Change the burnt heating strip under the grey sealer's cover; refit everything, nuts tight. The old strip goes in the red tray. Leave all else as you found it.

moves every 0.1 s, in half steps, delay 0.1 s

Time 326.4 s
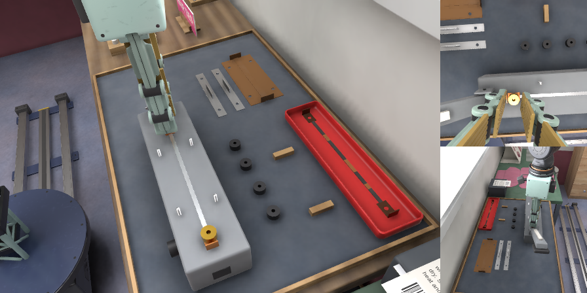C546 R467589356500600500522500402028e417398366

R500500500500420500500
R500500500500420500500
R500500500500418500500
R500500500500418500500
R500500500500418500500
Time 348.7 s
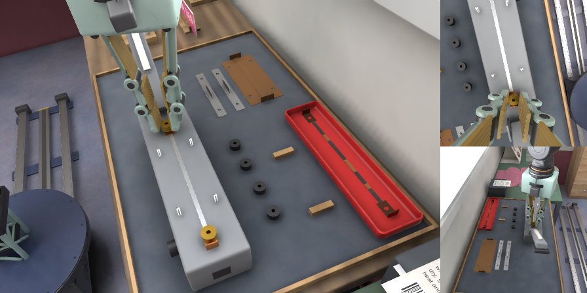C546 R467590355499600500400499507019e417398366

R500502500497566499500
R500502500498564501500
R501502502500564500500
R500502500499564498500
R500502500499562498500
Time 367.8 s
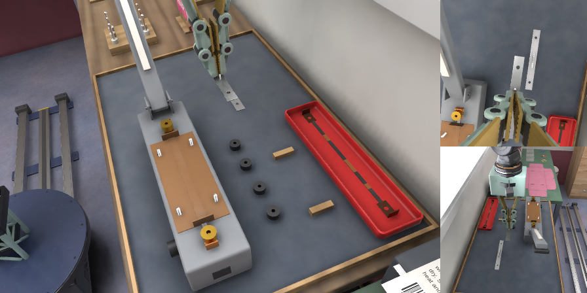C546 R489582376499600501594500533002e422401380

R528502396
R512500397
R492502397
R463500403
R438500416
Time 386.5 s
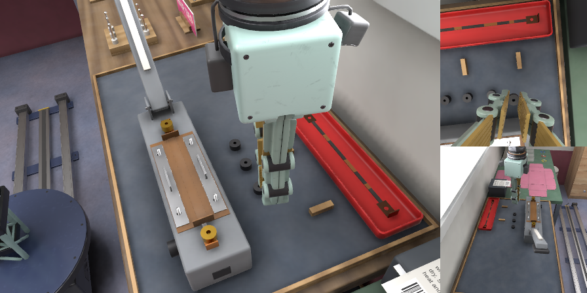C546 R506592321500600500516500401018e432420347

R489466497501424502500
R484472496501424502500
R475478494501424502500
R468486494500424500500
R463490492500426500500
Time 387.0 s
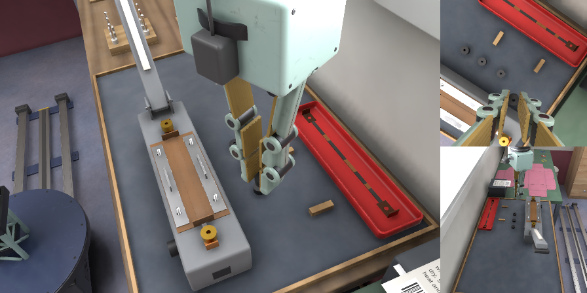C546 R502584320500600500576500435018e427414347

R460496492500426500500
R457500491499424503500
R454502490499424503500
R454500490499424503500
R454500490501424502500
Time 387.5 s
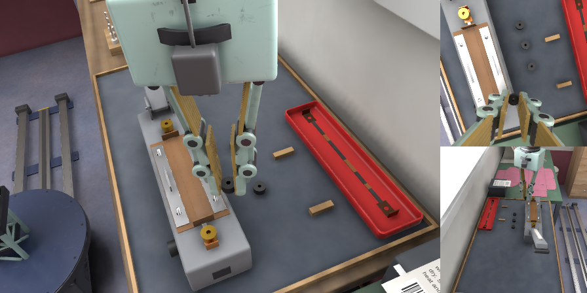C546 R490583318500600500600500499018e421408346

R454500490501424502500
R454500490500424500500
R454500490498426501500
R459502490499432503500
R467504492499442503500
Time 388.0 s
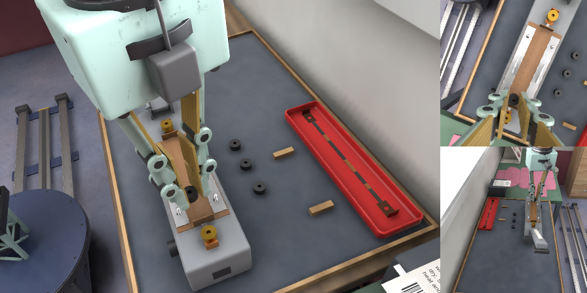C546 R478583315501600500578499563018e415403343

R479508496501464502500
R490510499501484502500
R497510499499494503500
hold
hold
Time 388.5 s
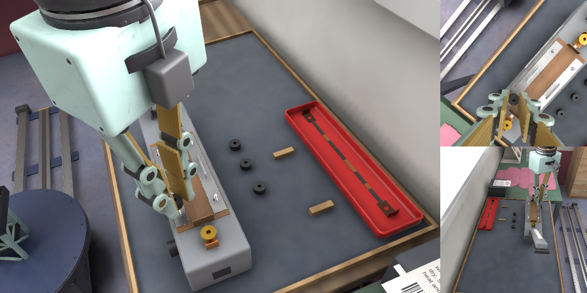C546 R474586314500600500561500580018e414403341

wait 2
R500502500
R500506500
R502510499
R500512500
R500510500
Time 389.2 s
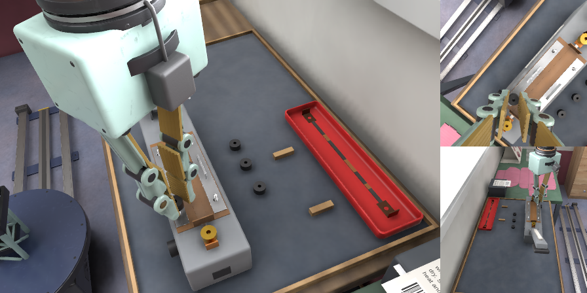C546 R475587314499600500561500580018e415404341

R500510500
R500508500
hold
hold
hold
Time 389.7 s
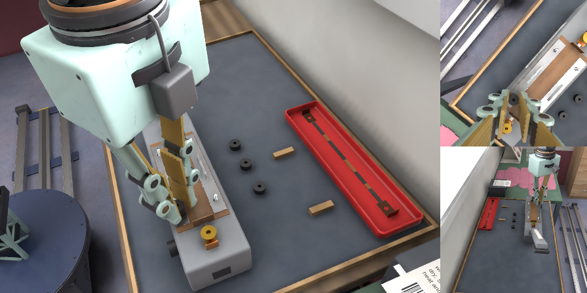C546 R475589314500600500561500580018e416405341

R500500500500534500500
R500500500500568500500
R500500500500584500500
R500500500500582500500
R500500500500582500500
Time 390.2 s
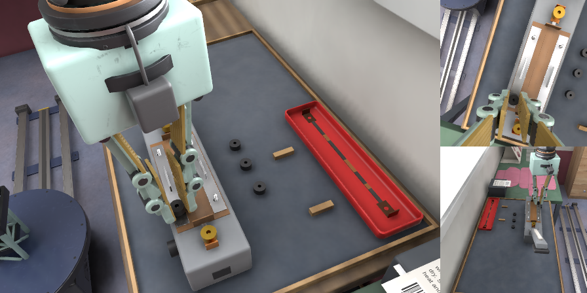C546 R475589314500600500590500543018e416405341

R500502500500582500500
R500502500500584500500
R500502500500584500500
R500502500500582500500
R500502500500582500500
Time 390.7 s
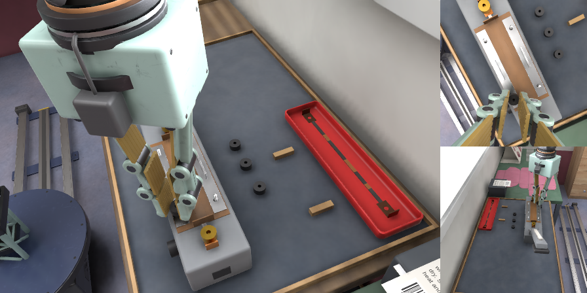C546 R474589314500600500597500476018e416405341

R500502500500582500500
R500502500500582500500
R500502500500584500500
R500502500500584500500
R502502499500584500500
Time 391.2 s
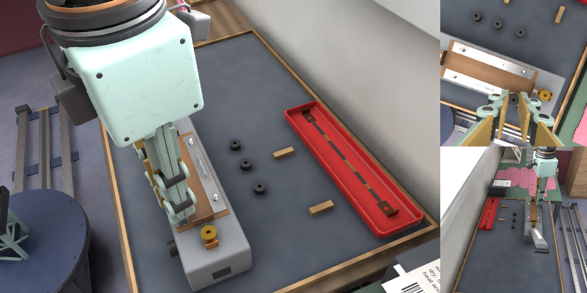C546 R474589314500600500546500411018e416405341

R502502499500582500500
R502502499500582500500
R502502499500582500500
R502502499502584499500
R502502499502584499500
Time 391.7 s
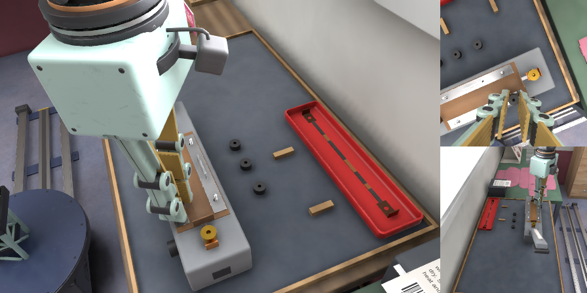C546 R474589314500600500472500404018e416405341

R502502499500582500500
R502502499500582500500
R502502499500584500500
R502502499500584500500
R502502499500582500500
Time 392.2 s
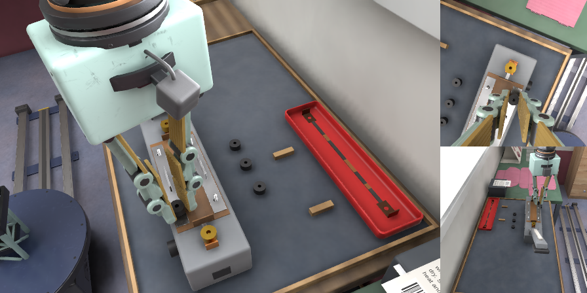C546 R474589314499600500413499451018e416405341

R502502499499582498500
R500502500499584498500
R500502500500584500500
R502502499502582499500
R500502500500582500500
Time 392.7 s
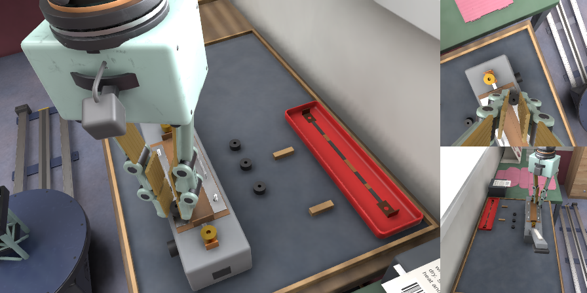C546 R474589314500600500402500518018e416405341

R500502500500582500500
R500502500500582500500
R500502500500584500500
R500502500500584500500
R500502500500584500500
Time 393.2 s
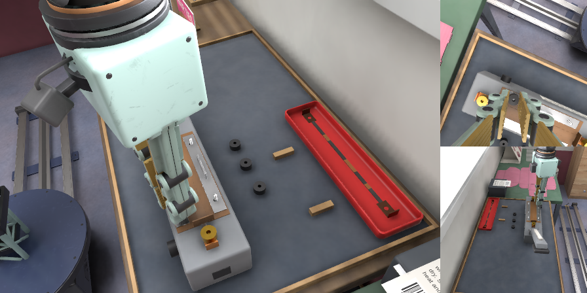C546 R475589314500600500441500581018e416405341

R500502500500582500500
R500502500500582500500
R500502500500574500510
R500502500500544500500
hold
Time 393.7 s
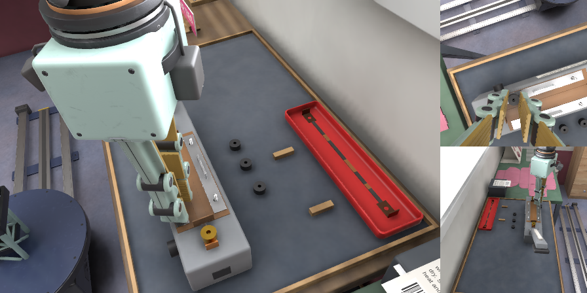C546 R475589314500600500512500599020e416405341

hold
R500498500500490500500
R500498500500460500500
R500498500500432500500
R500498500500420500500
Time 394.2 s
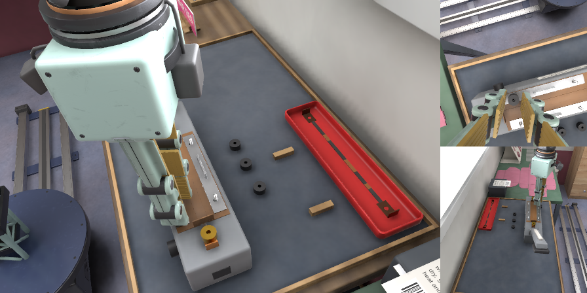C546 R474589314500600500506500600028e416405341

R500498500500418500500
R500498500500418500500
R500500500500418500500
R500500500500418500500
R500500500500418500500
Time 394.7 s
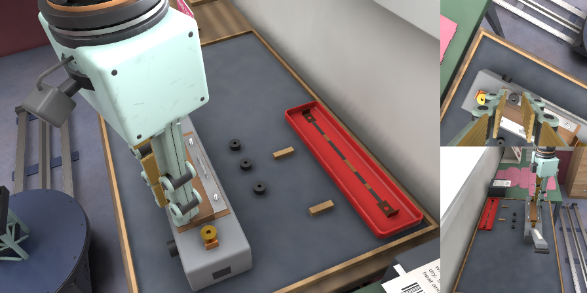C546 R474589314500600500431500572028e416405341

R500500500500418500500
R500500500500418500500
R500500500500420500500
R500500500500420500500
R500500500500418500500
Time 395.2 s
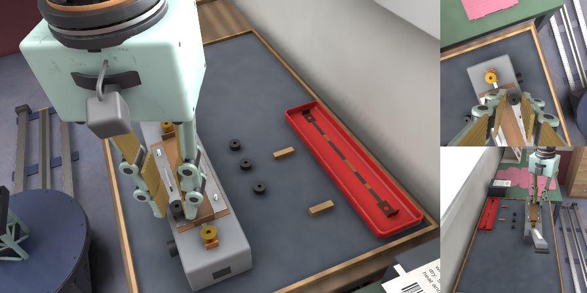C546 R475589314500600500400500505028e416405341

R500500500500418500500
R500500500500418500500
R500500500500418500500
R500500500500418500500
R500500500500420500500
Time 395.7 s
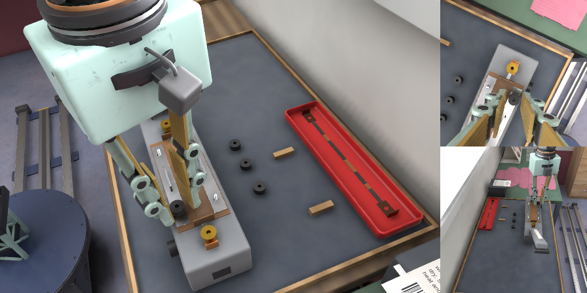C546 R475589314500600500424500435028e416405341

R500500500500420500500
R500500500500418500500
R500500500500418500500
R500500500500420500500
R500502500500420500500
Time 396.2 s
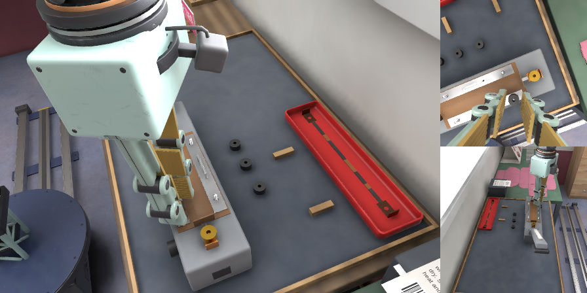C546 R475589314500600500489500401028e416405341

R500500500500418500500
R500500500500418500500
R500500500500420500500
R500500500500420500500
R500500500500418500500
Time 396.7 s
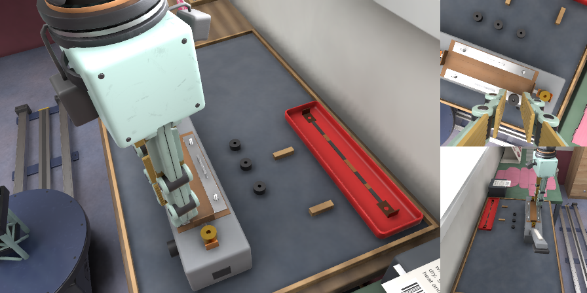C546 R475589314500600500560500420028e416405341

R500500500500418500500
R500500500500418500500
R500500500500418500500
R500500500499418498500
R500500500499420498500
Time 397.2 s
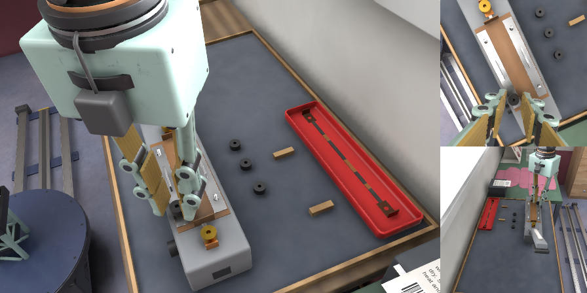C546 R475589314500600500599500484028e416405341

R500500500500420500500
R500500500500418500500
R500502500500420500500
R499498498500446500500
R500500500500478500500
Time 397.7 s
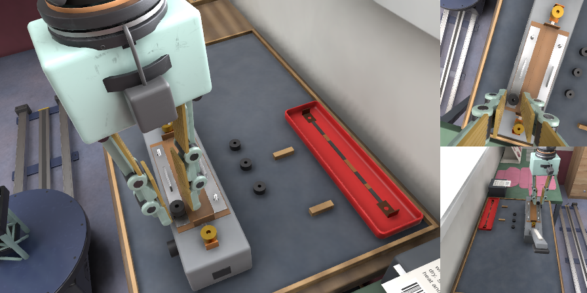C546 R474589314500600500585500553028e416405341

R500500500
R500500500500502500472
hold
hold
hold
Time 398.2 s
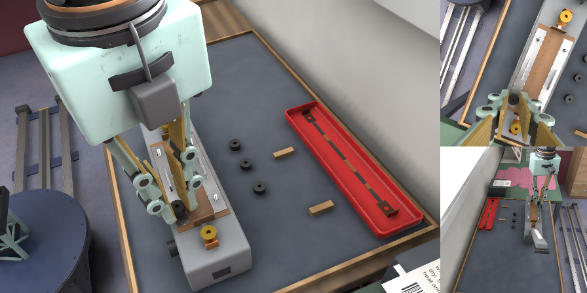C546 R475589314500600500582500557019e416405341

hold
hold
R500500500500534500500
R500500500500566500500
R500500500500580500500
R500500500500582500500
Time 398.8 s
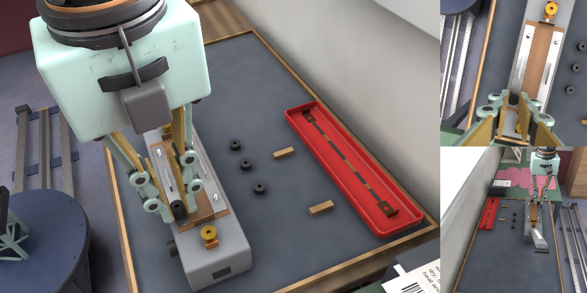C546 R474589314500600500593500536018e416405341

R500500500500582500500
R500500500500582500500
R500500500500582500500
R500500500500580500500
R500500500500580500500
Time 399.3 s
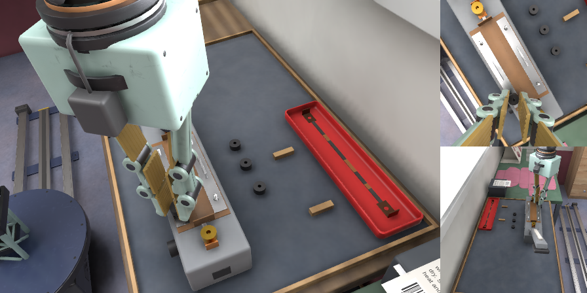C546 R474589314500600500592500462018e416405341

R500500500500582500500
R500500500500582500500
R500500500500582500500
R500500500500582500500
R500500500500582500500
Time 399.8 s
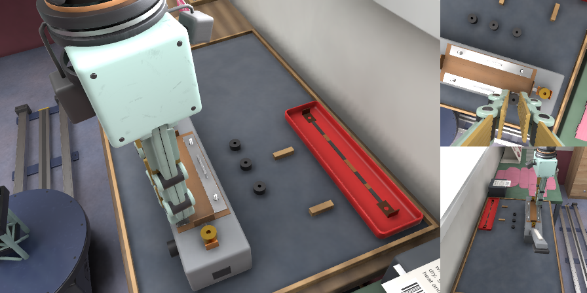C546 R474589314500600500541500409018e416405341

R500500500500582500500
R500500500500582500500
R502500499500580500500
R502500499500580500500
R502500499500582500500
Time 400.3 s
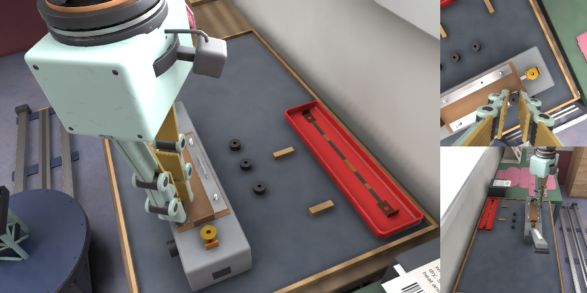C546 R474589314500600500468500405018e416405341

R500500500500582500500
R500500500500582500500
R500500500500582500500
R500500500500580500500
R500500500500580500500
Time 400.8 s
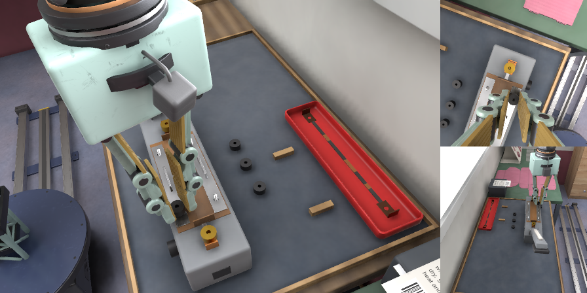C546 R474589314500600500415500447018e416405341

R500500500500582500500
R500500500500582500500
R500500500500582500500
R500500500500582500500
R500500500500582500500
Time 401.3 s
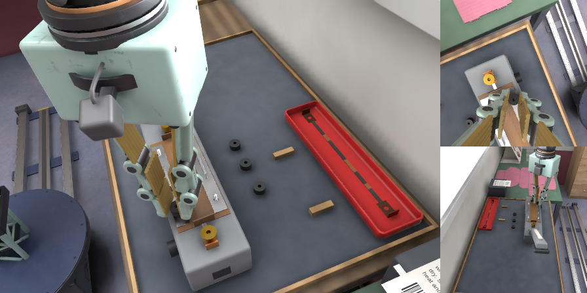C546 R474589314500600500404500527018e416405341

R500500500500580500500
R500500500500580500500
R500500500500582500500
R500500500498582501500
R500500500498580501500
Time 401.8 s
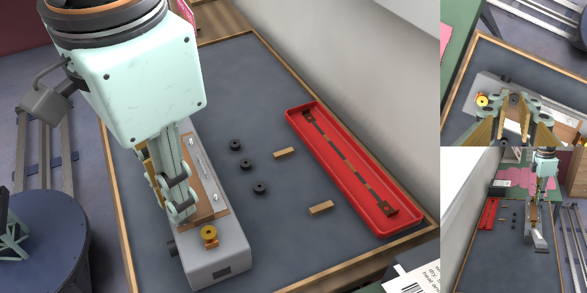C546 R475589314500600501448500586018e416405340

R500500500500582500500
R500500500501582497510
R500500500500560500509
R500500500500528500500
hold
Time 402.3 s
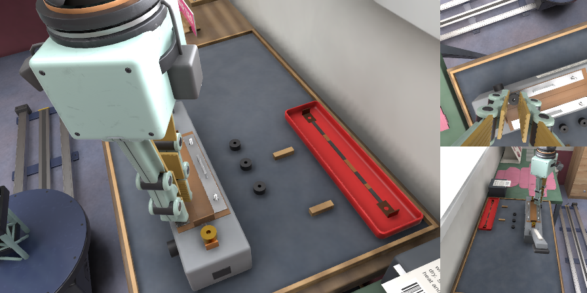C546 R475589314500600500515500599018e416405341

hold
R500500500500478500500
R500500500500446500500
R500500500500424500500
R500500500500418500500
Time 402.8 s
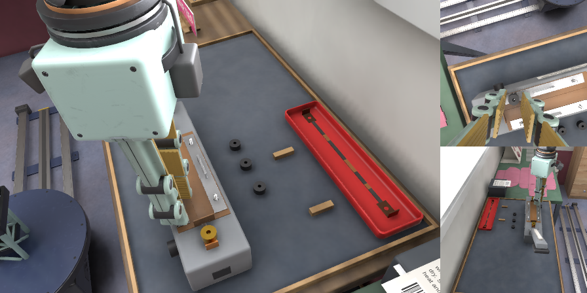C546 R474589314500600500500500600027e416405341

R500500500500418500500
R500500500500418500500
R500500500500418500500
R500500500500418500500
R500500500500420500500
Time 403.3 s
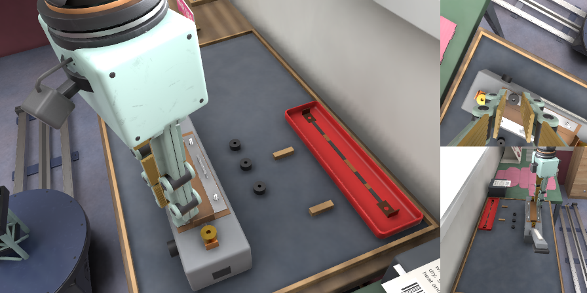C546 R474589314500600500431500573027e416405341

R500500500500420500500
R500500500500418500500
R500500500500418500500
R500500500500420500500
R500500500500420500500
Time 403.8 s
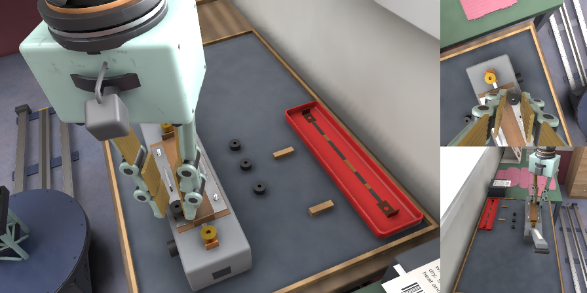C546 R474589314500600500401500514027e416405341

R500500500500418500500
R500500500500418500500
R500500500500418500500
R500500500500418500500
R500500500500420500500
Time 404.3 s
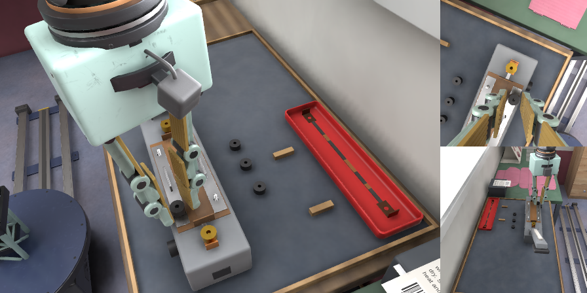C546 R474589314500600500423500436027e416405341

R500500500500420500500
R500500500500418500500
R500500500500418500500
R500500500500420500500
R500500500500420500500
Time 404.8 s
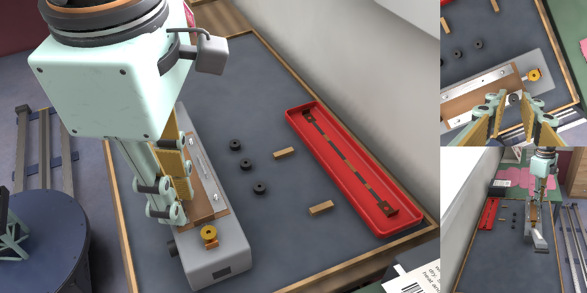C546 R474589314500600500488500401027e416405341

R500500500500418500500
R500500500500418500500
R500500500500418500500
R500500500500420500500
R500500500500420500500
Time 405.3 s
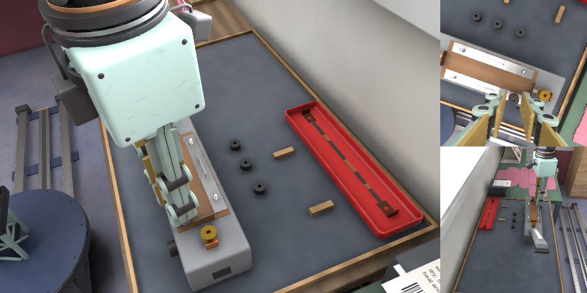C546 R474589314500600500559500419027e416405341

R500500500500418500500
R500500500500418500500
R500500500500420500500
R500500500500420500500
R500500500500418500500
